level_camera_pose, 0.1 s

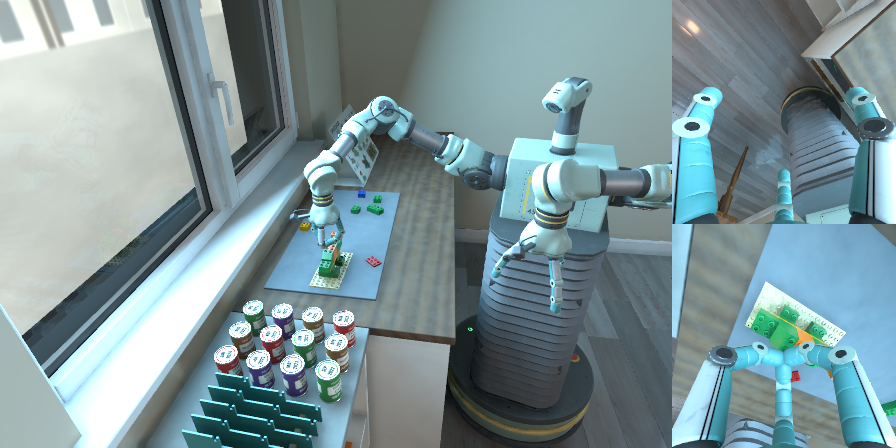R -77 713 1067, 0 100 0, 25 0 97, 0, tips 0 -8 132, 7 3 133, -6 3 133. L 396 601 712, 0 100 0, -90 0 45, 142, tips 0 82 147, 71 -41 147, -71 -41 147. Base. Camera 841, -4 51 86, 100 7 0
R481678517500600500525500597000t500500500i500500500m500500500 L599650428500600500410500545142t500500500i500500500m500500500 B500500500

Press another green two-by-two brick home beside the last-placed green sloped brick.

R481677517500600500525500597000t500502499i497497497m502498498
